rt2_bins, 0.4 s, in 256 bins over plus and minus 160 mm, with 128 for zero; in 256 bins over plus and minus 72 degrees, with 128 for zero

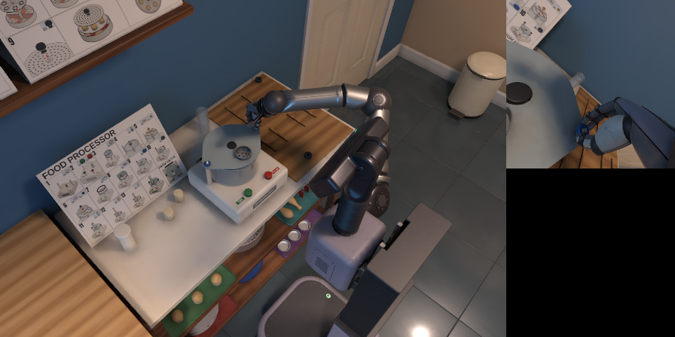R 528 -164 215, 0 -1 -100, 97 -26 0, 14, tips 13 26 105, 20 52 106, 6 53 105, -8 36 47. Base. Camera -143 554 1257, 41 -44 -80, -73 -69 0

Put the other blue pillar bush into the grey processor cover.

0 128 128 122 128 128 128 255 128 128 128 128 128 128 128 128 128 128 128 128 128 128 128
